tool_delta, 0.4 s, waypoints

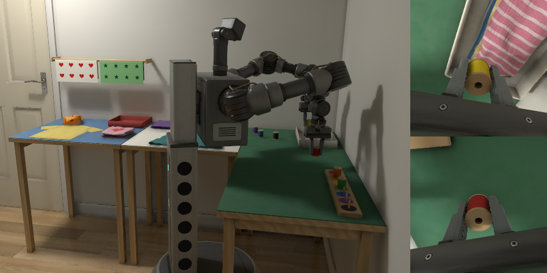R 511 505 1687, 0 100 0, -100 0 4, 30. L 574 459 2069, 0 100 0, 100 0 0, 31. Base. Camera 1332, 0 25 97, 100 -1 0

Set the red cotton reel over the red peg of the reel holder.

R536484474500500504491 L500500500500500500492 B500500500
